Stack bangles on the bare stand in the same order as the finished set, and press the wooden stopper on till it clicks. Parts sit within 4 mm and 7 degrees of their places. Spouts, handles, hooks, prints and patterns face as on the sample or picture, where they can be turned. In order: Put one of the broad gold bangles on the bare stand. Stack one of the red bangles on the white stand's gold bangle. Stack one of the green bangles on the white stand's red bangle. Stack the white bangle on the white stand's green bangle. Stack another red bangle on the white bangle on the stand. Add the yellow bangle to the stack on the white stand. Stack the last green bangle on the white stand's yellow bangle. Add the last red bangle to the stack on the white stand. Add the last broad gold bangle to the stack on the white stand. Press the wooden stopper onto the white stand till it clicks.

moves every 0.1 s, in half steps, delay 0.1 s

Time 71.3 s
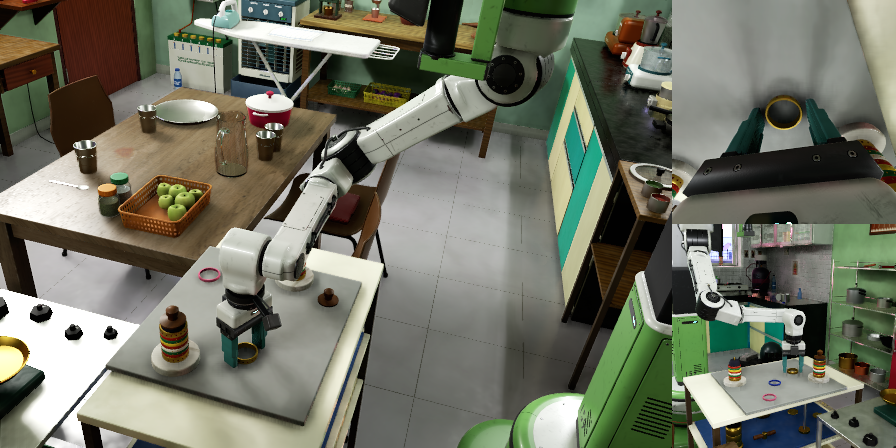C531 R472705453500600500435500424051e514632523

hold
hold
R497506499500500500496
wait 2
R497492499e503492525
R498476505e502488532
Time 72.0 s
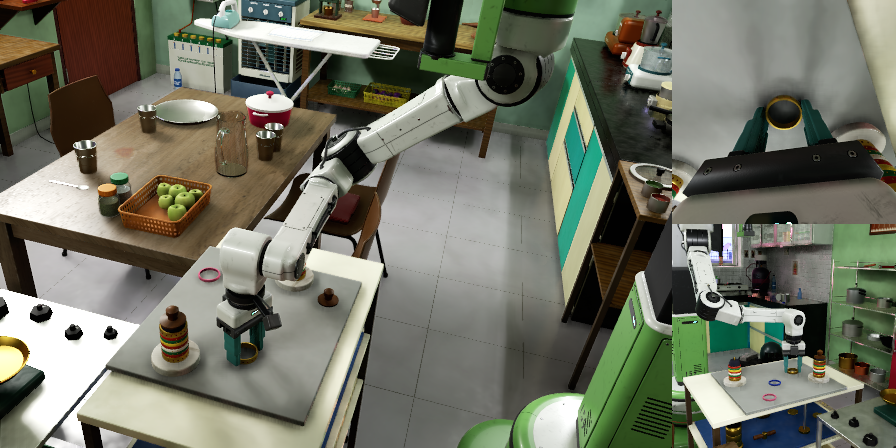C531 R472704453500600500435500424048e514631523

R505458529e514484558
R513450556e527482580
R520450579e540480598
R525454590e549478603
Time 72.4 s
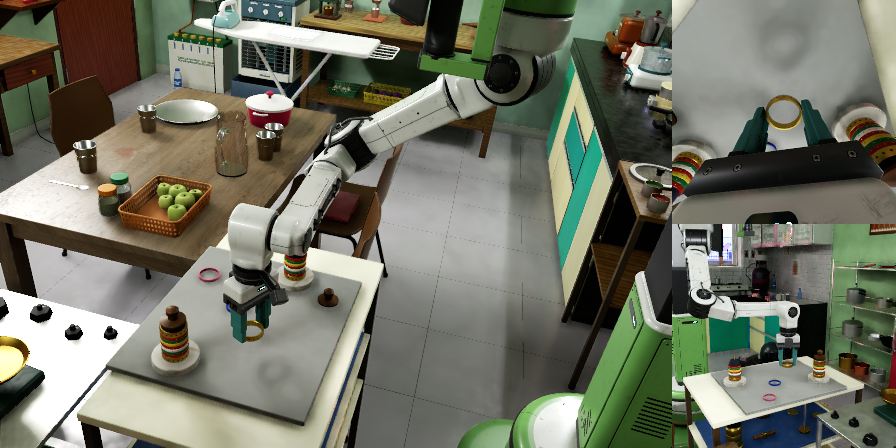C531 R475693464499600500435499424048e517628535

R525456594e556474604
R526458596e562472599
R526460596e568468596
R527462598e573464594
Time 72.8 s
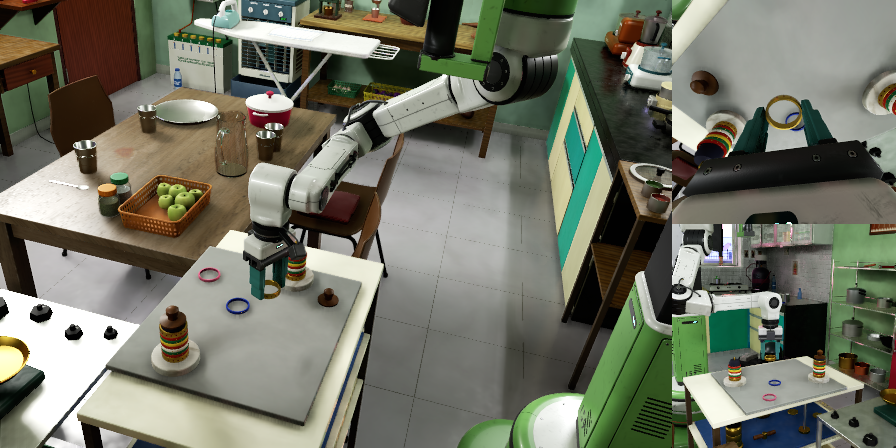C531 R481683485499600500435499424048e528622553

R527466600e579460588
R527468598e584458584
R525474594e586460574
R523482586e583464563
